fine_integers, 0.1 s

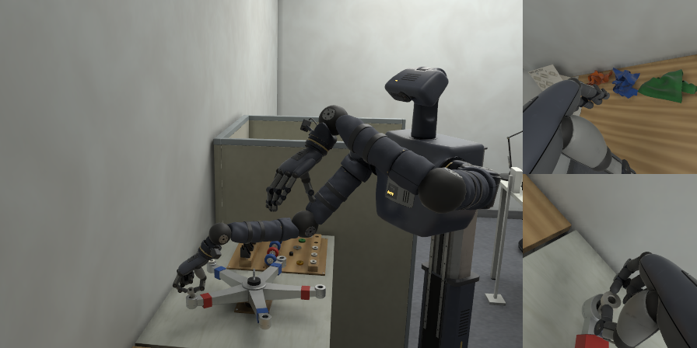R 678 -336 855, -1 2 -100, 95 -31 -1, 9, tips 19 31 106, 18 64 106, 6 45 63, -10 43 56, -22 42 51. L 545 96 1280, 0 0 -100, -100 0 0, 96, tips 15 12 123, 21 -106 124, 4 -106 125, -13 -107 122, -28 -104 102. Base. Camera 1134 1150 1672, -42 -87 -26, -90 43 0
67830,-33560,85458,-25274,-18343,-105,887,1909,3059,10625,1782,6370,10632,639,4523,6253,-1008,4325,5563,-2184,4157,5071,54528,9569,127995,22215,-22212,5,9600,1510,1199,12309,2107,-10566,12423,400,-10620,12529,-1252,-10689,12155,-2813,-10438,10221,0,0,0

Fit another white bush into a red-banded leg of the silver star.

67486,-33632,84742,-25047,-18173,245,0,1996,5353,9608,2294,4043,8874,641,4440,6298,-1021,4354,5541,-2113,4078,5133,54603,9559,127957,22213,-22210,-2,9600,1510,1199,12309,2107,-10566,12423,400,-10620,12529,-1252,-10689,12155,-2813,-10438,10221,6,0,2
